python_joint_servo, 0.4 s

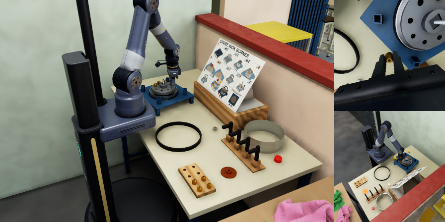R joints -22 30 112 -1 39 42, 376 127 161, 0 -1 -100, 33 94 -1, 19. Torso joints 583. Base. Camera -369 -1248 965, 39 76 -53, 88 -47 -2
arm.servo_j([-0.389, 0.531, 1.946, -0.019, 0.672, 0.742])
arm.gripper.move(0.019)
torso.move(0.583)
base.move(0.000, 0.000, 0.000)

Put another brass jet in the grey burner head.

arm.servo_j([-0.560, 0.650, 1.681, -0.006, 0.816, 0.902])
arm.gripper.move(0.000)
